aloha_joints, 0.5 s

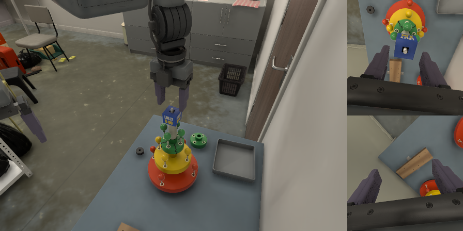R joints -28 129 11 126 -52 15 144, 376 -380 1149, 0 0 -100, 0 100 0, 94. L joints 104 4 -111 101 -68 10 121, 408 -25 1103, 0 0 -100, 90 43 0, 57. Torso joints 574. Base. Camera 744 -276 1429, -59 45 -67, 61 79 -1
[1.819, 0.076, -1.940, 1.763, -1.183, 0.182, 2.117, 0.60, -0.489, 2.251, 0.186, 2.195, -0.908, 0.258, 2.521, 1.00, 0.574, 0.000, 0.000, 0.000]

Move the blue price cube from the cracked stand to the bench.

[1.794, 0.069, -1.954, 1.751, -1.171, 0.156, 2.114, 0.60, -0.488, 2.250, 0.186, 2.195, -0.908, 0.258, 2.520, 1.00, 0.574, 0.000, 0.000, 0.000]
